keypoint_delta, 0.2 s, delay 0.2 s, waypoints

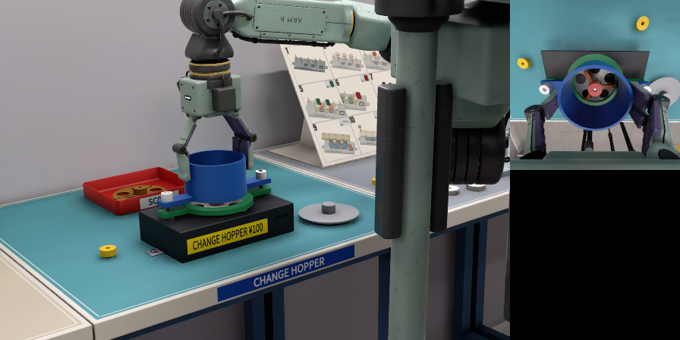R -77 363 1281, 0 100 0, 81 0 59, 99. Base. Camera 479, -1 28 96, 100 3 0

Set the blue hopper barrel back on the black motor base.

R500509500504500504495500496 B500500500
